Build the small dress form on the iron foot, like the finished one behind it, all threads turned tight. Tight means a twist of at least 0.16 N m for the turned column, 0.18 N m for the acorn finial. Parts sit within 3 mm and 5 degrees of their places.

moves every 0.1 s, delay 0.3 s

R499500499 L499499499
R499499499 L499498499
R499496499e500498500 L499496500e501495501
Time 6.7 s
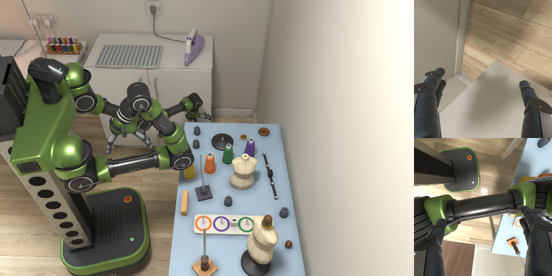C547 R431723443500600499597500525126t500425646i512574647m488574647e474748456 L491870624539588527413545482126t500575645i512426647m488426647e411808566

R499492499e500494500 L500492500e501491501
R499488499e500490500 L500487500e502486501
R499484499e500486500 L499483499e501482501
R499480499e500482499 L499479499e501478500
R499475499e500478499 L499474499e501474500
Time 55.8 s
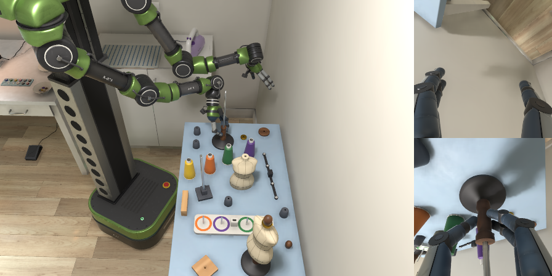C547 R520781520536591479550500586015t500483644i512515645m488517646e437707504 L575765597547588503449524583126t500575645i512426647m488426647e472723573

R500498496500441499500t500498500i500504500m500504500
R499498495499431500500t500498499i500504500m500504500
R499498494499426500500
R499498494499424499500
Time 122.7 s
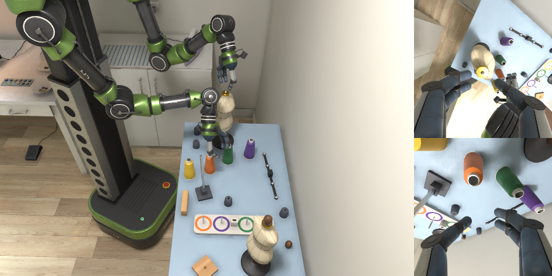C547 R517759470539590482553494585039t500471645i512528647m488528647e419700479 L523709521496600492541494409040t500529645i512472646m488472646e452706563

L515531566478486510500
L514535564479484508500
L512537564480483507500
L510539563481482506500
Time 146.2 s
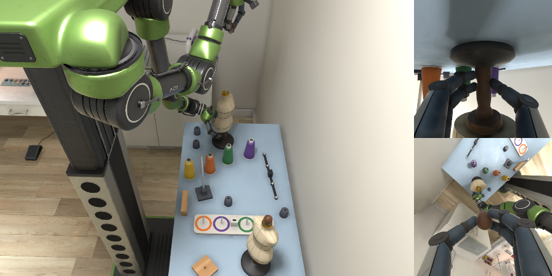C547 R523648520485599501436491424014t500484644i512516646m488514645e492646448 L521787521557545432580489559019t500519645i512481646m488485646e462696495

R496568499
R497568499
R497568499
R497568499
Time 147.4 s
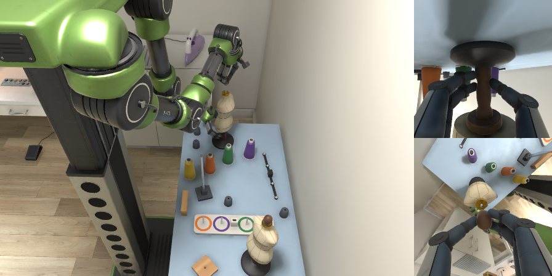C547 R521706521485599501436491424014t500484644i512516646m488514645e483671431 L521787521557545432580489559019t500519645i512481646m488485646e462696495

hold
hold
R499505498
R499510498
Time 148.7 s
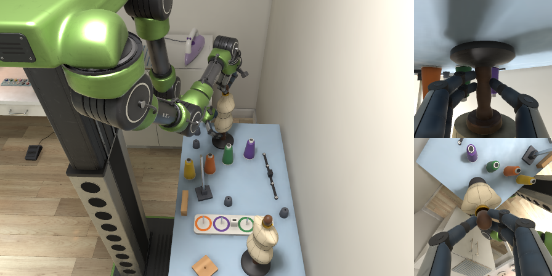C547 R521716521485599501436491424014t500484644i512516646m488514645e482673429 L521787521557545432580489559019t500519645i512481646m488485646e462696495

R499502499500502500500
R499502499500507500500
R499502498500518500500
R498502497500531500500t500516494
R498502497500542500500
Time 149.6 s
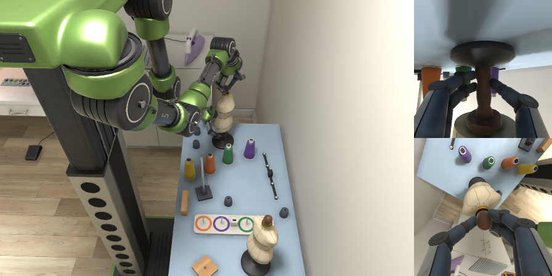C547 R521716521485599505418491443014t500484644i512516646m488514645e481673430 L521787521557545432580489559019t500519645i512481646m488485646e462696496

R497501497500555499500i500482492m500489496
R496501497500555500500
R496501497500554500500
R496501498500552500500
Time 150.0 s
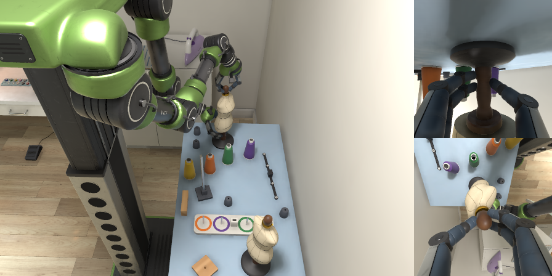C547 R521716520491599513400491502014t500483644i512516645m488514645e478670434 L521787521557545432580489559019t500519645i512481646m488485646e462696496

R496501498499548499500
R497501498499537500500
R497501498500524499500t500513496i500486495m500492497
R497501498506510495500t500504499i500495499m500497499
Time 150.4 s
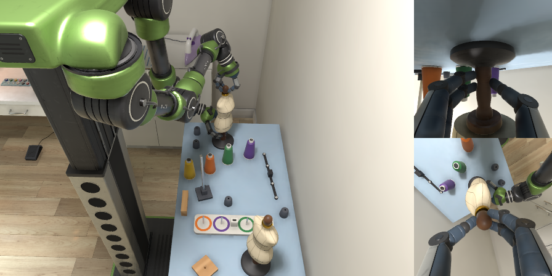C547 R521716520498599516414491550014t500483644i512516645m488514645e479666439 L521787521557545432580489559019t500519645i512481646m488485646e462696496

R497499497511496491500t500499500i500501500m500501500
R497498497511476492500t500498500i500502500m500502500
R499497497508457496500t500498500i500504500m500504500
R500496498504440499500t500498500i500504500m500504500
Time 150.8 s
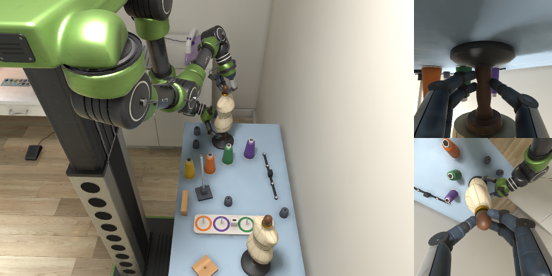C547 R521716520506598517434491574016t500482645i512516646m488514646e478664440 L521787521557545431580489559019t500519645i512481646m488485646e462696495

R502495499501430500500t500496499i500505500m500507500
R503495500501425499500t500496500i500504501m500506501
R503495500501423499500t500498501i500497501m500497501
R503497500501425499500t500498501i500496501m500496501
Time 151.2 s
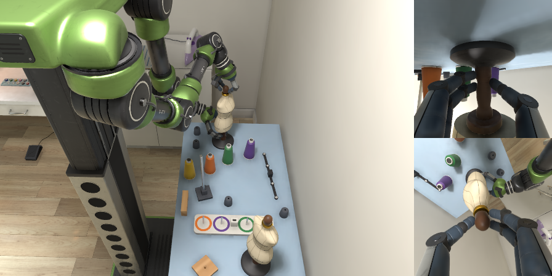C547 R521716520499596527408488537024t500477645i512520646m488518646e477675430 L521787521557545432580489559019t500519645i512481645m488485646e462696496

R502497501501431499500i500495500m500495500
R502498501502448499500t500501500m500498500
R501498501502466499500t500507498i500496498m500496498
R500499499501486499500t500514496i500491497m500491497
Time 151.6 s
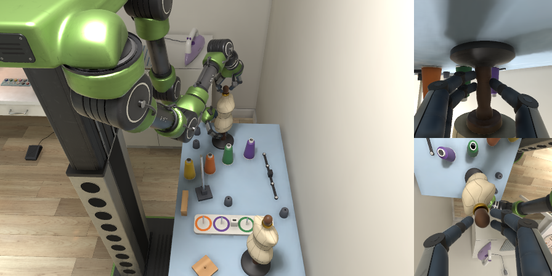C547 R521715520479596518410488459027t500474646i512519647m488518647e481676426 L521787521557545432580489559019t500519645i512481645m488485646e462696496

R499499498501502499500t500520493i500484494m500486495
R499499497500523500500t500517493i500484494m500487495
R498498497500543500500t500511496i500486495m500491497
R498498496500560500500i500487496
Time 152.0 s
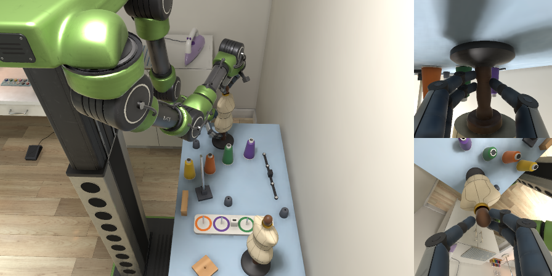C547 R521715521475596511431490429017t500481644i512518646m488514645e484675426 L521787521557545432580489559019t500519645i512481645m488485646e462696495

R497498496500571499500t500511496i500486495
R497498496501576499500t500514495i500485495m500490497
R496498497501578498500t500516494i500484494m500489496
R496498498500575498500t500517493i500483493m500488495
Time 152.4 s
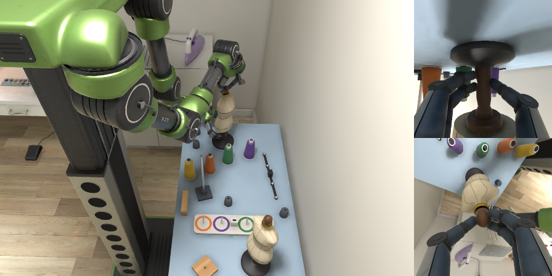C547 R521715520479596518411489457016t500482644i512517646m488512645e481677426 L521787521557545432580489559019t500519645i512481645m488485646e462696495

R496498499500569498500
R497498499500553498500
R498498499500535499500t500513495i500487495m500491496
Rt500504499i500496499m500497499
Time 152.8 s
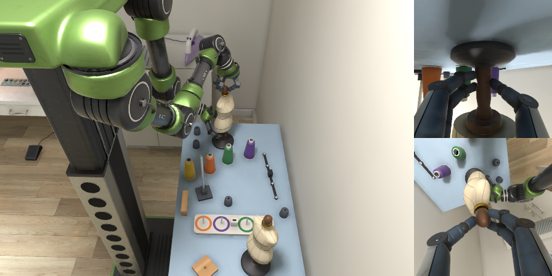C547 R521715520502596528411489544015t500482644i512516646m488512645e476673433 L521787521557545432580489559019t500519645i512481645m488485646e462696495

R498498498500508500500t500499500i500501500m500501500
Rt500498500i500502500m500502500
Rt500498500i500503500m500503500
Rt500497500i500504500m500504500
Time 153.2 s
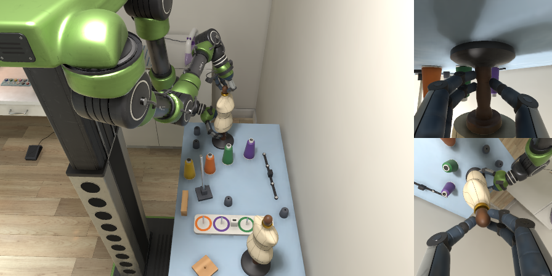C547 R521715520513596525434490575017t500481644i512517647m488512645e476669437 L521787521557545432580489559019t500519645i512481645m488485646e462696495

Ri500503500
R499499499
hold
Ri500502500m500505500
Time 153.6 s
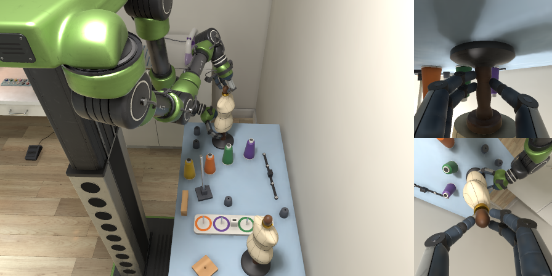C547 R521715520513596525435490576023t500477644i512520647m488516646e476668437 L521787521557545432580489559019t500519645i512481645m488485646e462696495

Rm500506501
Rt500499501i500502500
hold
hold
R501500499500476500500m500501500
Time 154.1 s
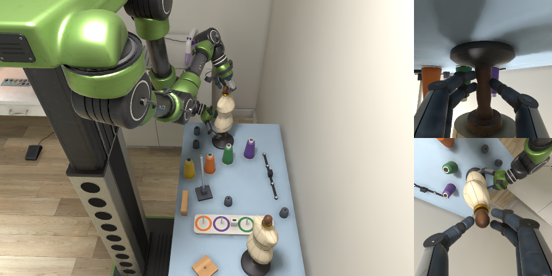C547 R521715520513596525435490576029t500476644i512523647m488522646e476668437 L521787521557545432580489559019t500519645i512481645m488485646e462696495

R503500499500453500500
R505500498500433500500
R504499498500425500500
R504499498500423499500
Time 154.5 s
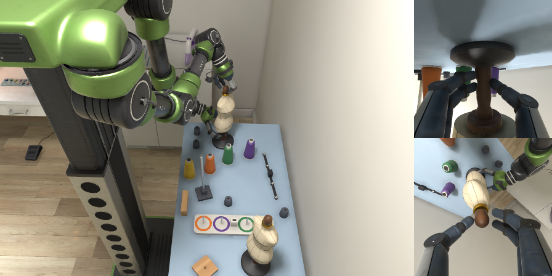C547 R521715520508596526423489563031t500475645i512524647m488523647e476671435 L521787521557545432580489559019t500519645i512481645m488485646e462696495

R503499500500423499500t500504500i500495500m500496500
R502499501501425499500t500505500m500495500
R502498502501431499500t500505500i500495500m500495500
R502498501502448499500t500505500i500495500m500495500
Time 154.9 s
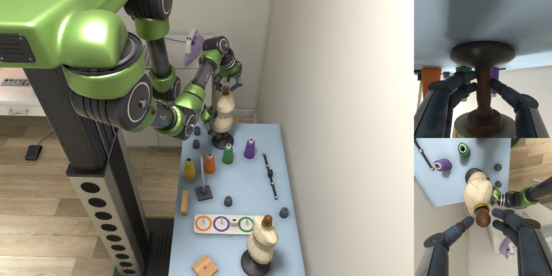C547 R521715520488596525401488497031t500475645i512524647m488524647e478676428 L521787521557545432580489559019t500519645i512481645m488485646e462696496

R501498500502466499500t500505500i500495500m500495500
R500499499501486499500t500506498i500494498m500495499
R500499498501502499500t500512494i500488495m500491496
R499499497500523500500t500516492i500485493m500487494
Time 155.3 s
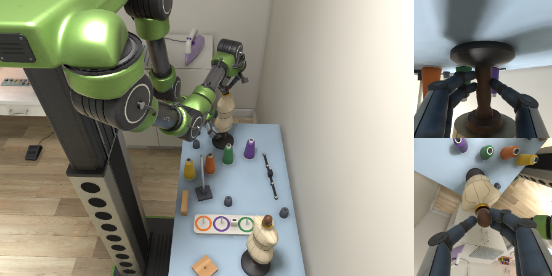C547 R522715521475596512425489434020t500481645i512520647m488518647e483675426 L521787521557545432580489559019t500519645i512481645m488485646e462696496

R499499496500543500500t500512495i500488495m500491496
R498498496500560500500t500510496i500490496m500493497
R497498496500571499500t500512495i500488496m500491497
R496498497501576499500t500514494i500487495m500489496
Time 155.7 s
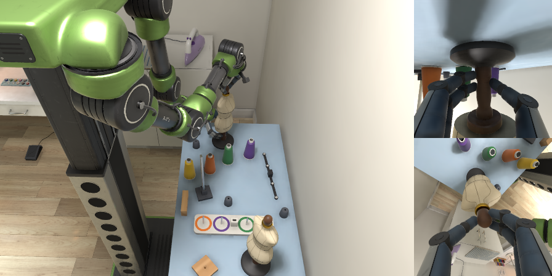C547 R522715520476596515419489443016t500484644i512518646m488516646e482676426 L521787521557545432580489559019t500519645i512481645m488485646e462696495

R496498498501578498500t500516493i500485494m500488495
R496498498501575498500t500517492i500484494m500487495
R497497499500569498500
R497497498499553498500
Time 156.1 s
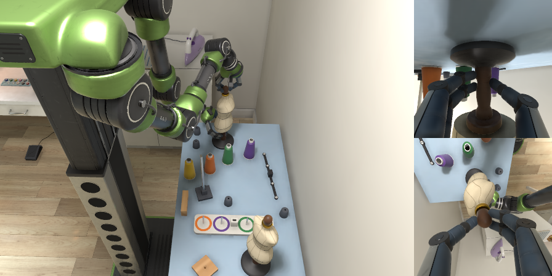C547 R521715520490596526401488505016t500484644i512518646m488516646e478676427 L521787521557545432580489559019t500519645i512481645m488485646e462696495

R498497499499534499500t500513495i500488496m500490497
R498497498500515499500t500504499i500496499m500497499
R499497499500498500500t500499500i500501500m500501500
R499498499500477500500t500498500i500502500m500502500
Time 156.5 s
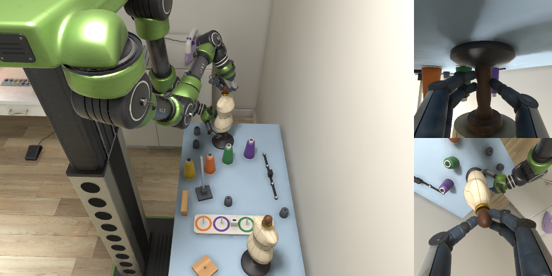C547 R521715520511596525430490571015t500484644i512518646m488515646e476669436 L521787521557545432580489559019t500519645i512481645m488485646e462696495

R500498499500457501500t500498499i500503500m500503500
R501500499500440500500t500498499i500504500m500504500
R502499499500429500500
R503499500500424499500t500499500
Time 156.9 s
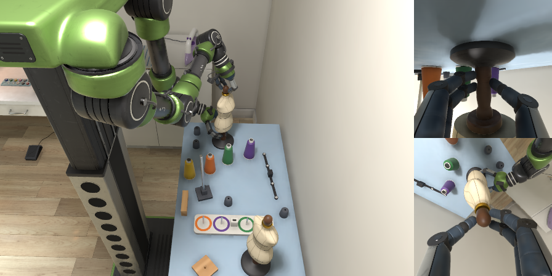C547 R521715520507596527421489560021t500480645i512520647m488517646e476671434 L521787521557545432580489559019t500519645i512481645m488485646e462696495

R503499500500423499500t500501502i500495500m500497501
R503499500501425499500i500495500
R503499501501432499500t500503501i500495500m500496501
R502499501502448499500t500505500i500495500m500496500
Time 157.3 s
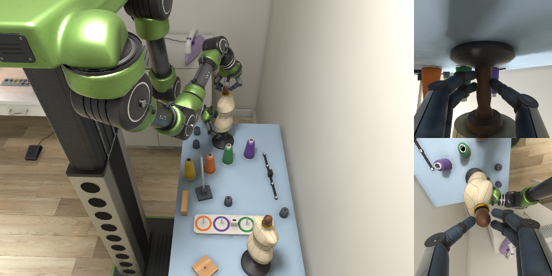C547 R521715520488596525401488497026t500478644i512523647m488520646e478676428 L521787521557545432580489559019t500519645i512481645m488485646e462696496

R501498501502466499500t500506498i500495499m500496499
R500499499501485500500t500512495i500489496m500490496
R500499498500502500500t500516492i500484494m500486494
R499499497500524500500t500514494i500486494m500488495
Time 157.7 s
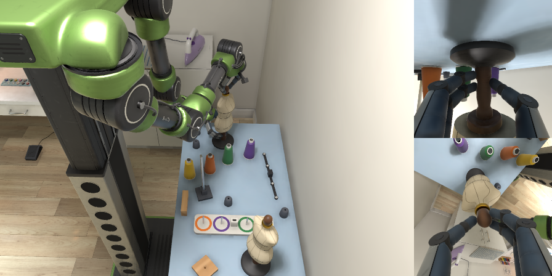C547 R522715521475596512425489434019t500482646i512519647m488517647e483675426 L521787521557545432580489559019t500519645i512481645m488485646e462696496

R498498496500544500500i500485494m500487495
R497498495500560499500t500515494i500484494
R497498495500570499500m500486495
R497498496500576499500i500484494
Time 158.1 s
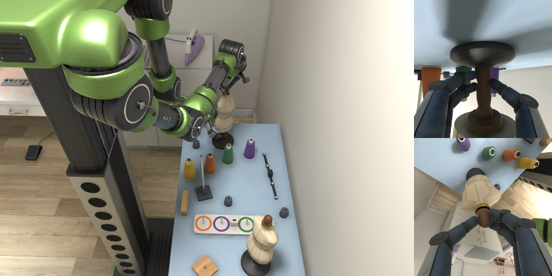C547 R522715521475596514423489438015t500484644i512518647m488515646e484675426 L521787521557545432580489559019t500519645i512481645m488485646e462696495

R496498498501578498500
R496498499500575498500m500487495
R496498499500569498500
R497497498500553498500
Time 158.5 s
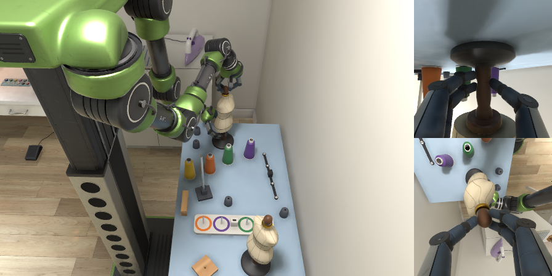C547 R521715520490596526401488505015t500484644i512518647m488515646e478677427 L521787521557545432580489559019t500519645i512481645m488485646e462696495

R498497498500535499500t500511496i500488496m500491497
R499497498500518499500t500504499i500496499m500497499
Rt500499500i500501500m500501500
R498498499t500498500i500502500m500502500
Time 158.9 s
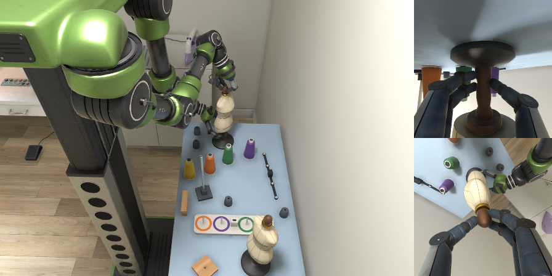C547 R521715520511596525430490571015t500484645i512518647m488515646e476669436 L521787521557545432580489559019t500519645i512481645m488485646e462696495

Rt500498500i500503500m500503500
Rt500497499i500504499m500504499
R498499499t500495500i500504500m500508500
Rt500494500m500506500
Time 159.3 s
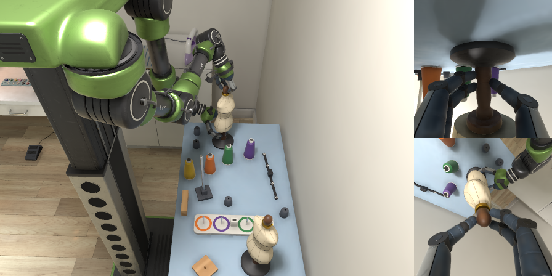C547 R521715520514596524435490575021t500480645i512520647m488517647e476668437 L521787521557545432580489559019t500519645i512481645m488485646e462696495

Rt500497500i500501500
Rt500499500
hold
hold
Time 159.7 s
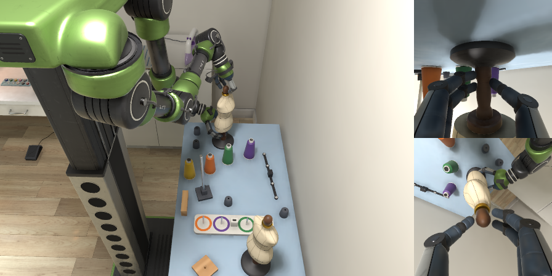C547 R521715520513596524435490575032t500475645i512524647m488524646e476668437 L521787521557545432580489559019t500519645i512481645m488485646e462696495

R500499499500477500500
R501500499500453501500
R502500498500433501500
R503499498500425500500
R504499499500423499500
R503499500501423499500t500503500i500496500m500496500
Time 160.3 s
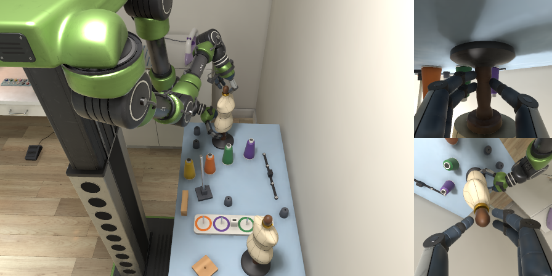C547 R521715520505596527417489555032t500475645i512524647m488524646e476673432 L521787521557545432580489559019t500519645i512481645m488485646e462696495

R502499501501425499500t500509500i500495500m500490500
R502498501502431499500i500495500m500495500
R502498501502448499500t500504500i500495500m500495500
R501498500502467499500t500498500i500495500m500497500
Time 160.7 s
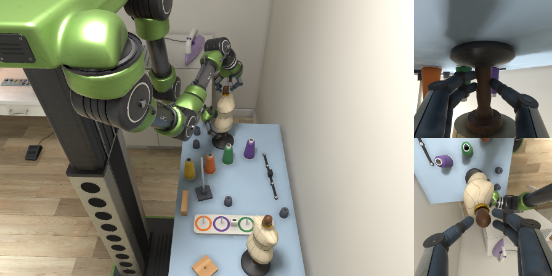C547 R521715520485596523402488487030t500476645i512523647m488523646e479676427 L521787521557545432580489559019t500519645i512481645m488485646e462696496

R500499499501486499500t500507498i500493498m500494498
R500499498501502499500t500515494i500488495m500489496
R499499497500523500500t500520491i500484493m500485494
R499499496500543500500t500517492m500486494
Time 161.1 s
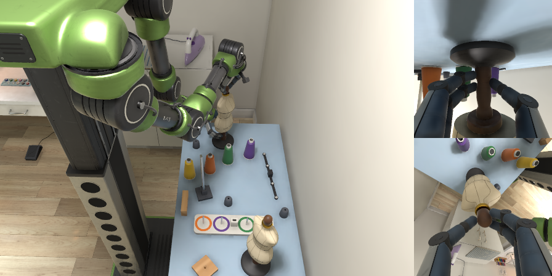C547 R522715521474596512428489432020t500481645i512519647m488517647e484675426 L521787521557545432580489559019t500519645i512481645m488485646e462696496

R498498496500560500500t500517493i500484494m500486495
R497498496500571499500
R496498497500576499500
R496498498500578498500
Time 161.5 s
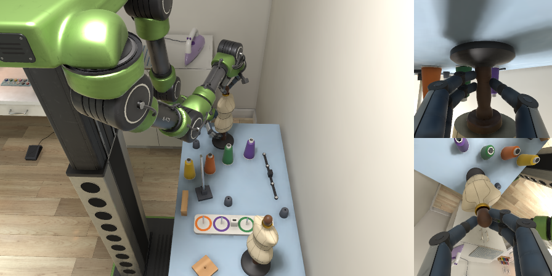C547 R522715520477596517415489449015t500484644i512518646m488515646e481677425 L521787521557545432580489559019t500519645i512481645m488485646e462696495

R496498498500575498500
R497498499500569498500
R497498498500553498500 Lt500476490i500523490
R498498499500534499500t500513495i500488496m500490496
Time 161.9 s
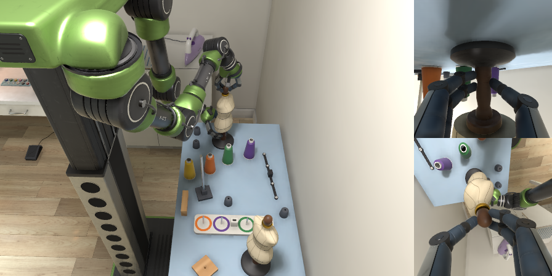C547 R521715520496596527404488526015t500484644i512518646m488515646e477674430 L521787521557545432580489559019t500519645i512481645m488485646e462696496

R498498498500515499500t500504499i500496499m500497499
R499498499500498500500t500499500i500501500m500501500
R499498499500476500500t500498500i500502500m500502500
R500499499500456500500t500498500i500503500m500503500
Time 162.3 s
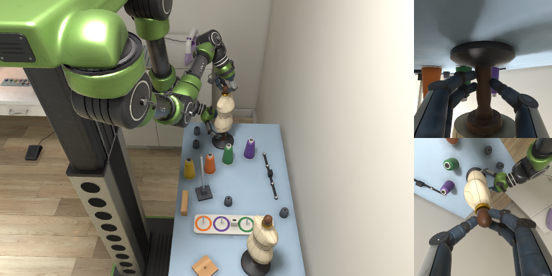C547 R521715520511596525430490571015t500484644i512518646m488514646e476669436 L521787521557545432580489559019t500519645i512481645m488485646e462696495

R501499499500440500500t500497499i500504500m500504500
R502499499500430500500t500496500i500504500m500507500
R503499500500425500500t500495500
R503499500500423499500t500502501i500495500m500496500
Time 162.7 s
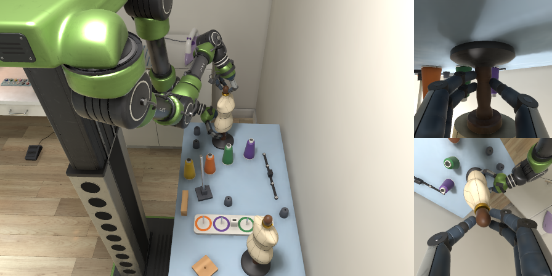C547 R521715520507596527420489559021t500480645i512520647m488517646e476671434 L521787521557545432580489559019t500519645i512481645m488485646e462696495

R503499500501425499500m500496501
R503498501502431499500m500496500
R502498501502448499500t500505500i500495500m500495500
R501498501502466499500t500501500i500499500m500499500
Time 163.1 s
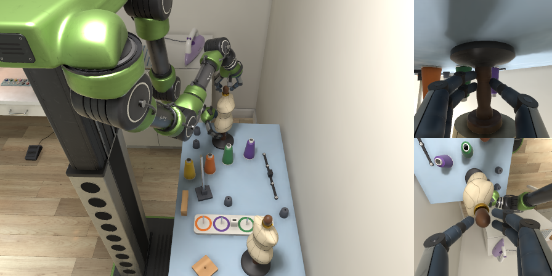C547 R521715520483596522403488477026t500477645i512521647m488520646e480676426 L521787521557545432580489559019t500519645i512481645m488485646e462696496

R500499500501486499500t500508497i500493497m500494498
R500499499500502499500t500514494i500487495m500488496
R499499497500523500500t500517492i500484494m500486494
R498499496500543500500i500484494m500486494
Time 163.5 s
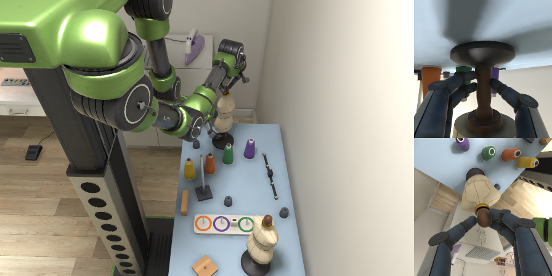C547 R522715521475596512428489432020t500481646i512519648m488517647e484675426 L521787521557545432580489559019t500519645i512481645m488485646e462696496

R498498495500560500500t500517493i500483494
R497498496500571499500m500486495
R497498496501576499500t500517492i500483493
R496498498501578498500
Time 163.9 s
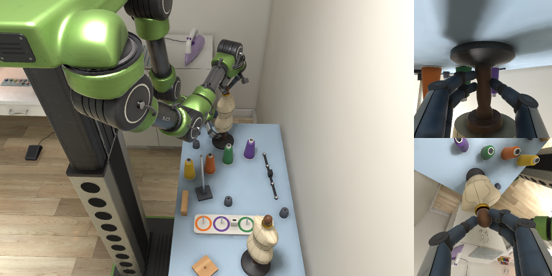C547 R522715521476596515419489443015t500484644i512518647m488515646e482676426 L521787521557545432580489559019t500519645i512481645m488485646e462696495

R496498498501575498500
R497498499500569498500
R498498499500553498500
R498497499499535499500t500514495i500487496m500490496
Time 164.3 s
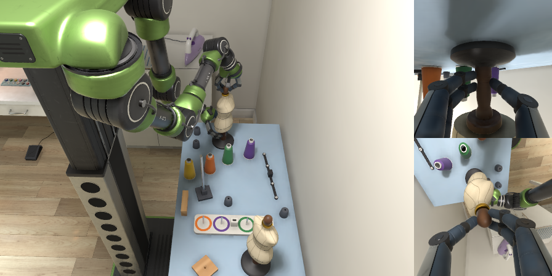C547 R521715520496596528404488526015t500484644i512517646m488514646e477674430 L521787521557545432580489559019t500519645i512481645m488485646e462696495

R498497498499518499500t500505499i500496499m500496499
Rt500499500i500501500m500501500
Rt500498500i500502500m500502500
Rt500498500i500503500m500503500
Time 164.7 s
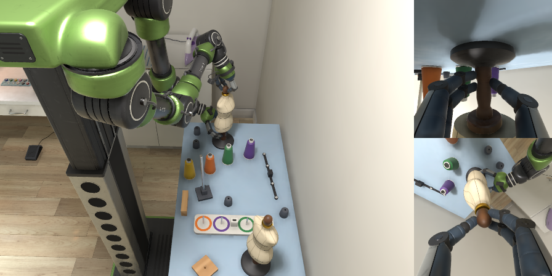C547 R521715520511596525430489571015t500483644i512517646m488514646e476669436 L521787521557545432580489559019t500519645i512481645m488485646e462696495

Rt500497500i500504500m500504500
Rt500495500i500504500m500507500
Rt500495500
Rt500498500
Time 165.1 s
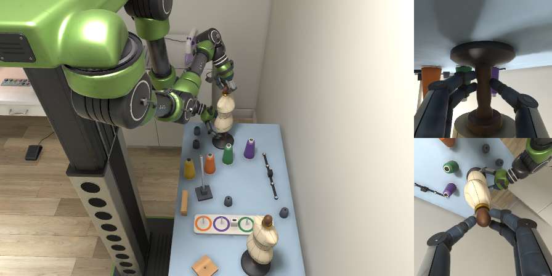C547 R521715520513596524435490575022t500480645i512520647m488518646e476668437 L521787521557545432580489559019t500519645i512481645m488485646e462696495

hold
hold
hold
R500500499501477500500t500500501
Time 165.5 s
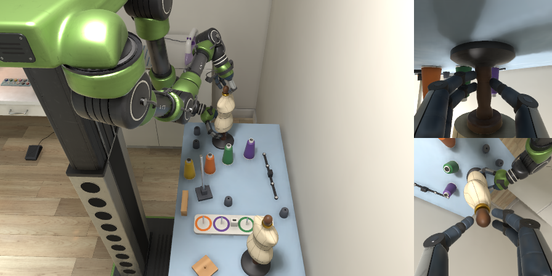C547 R521715520513596524435490575031t500475645i512524647m488524647e476668437 L521787521557545432580489559019t500519645i512481645m488485646e462696495

R501500499500453501500
R502500499500434501500
R503499498500426500500
R503499499501423499500
R503499500501422499500t500505500i500495500m500496500
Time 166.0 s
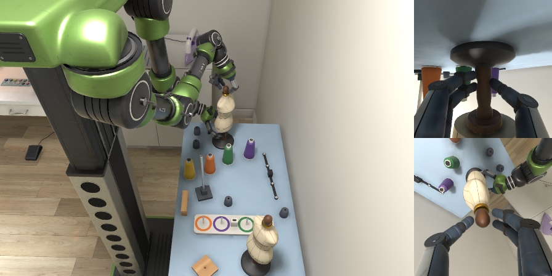C547 R521715520502596527412489547031t500475646i512524647m488524647e476673432 L521787521557545432580489559019t500519645i512481645m488485646e462696495

R502499501501425499500t500506500m500495500
R502498501501431499500t500506500i500494500m500495500
R502498501502448499500t500505500i500494500m500495500
R501498500502466499500t500501499i500498500m500495500
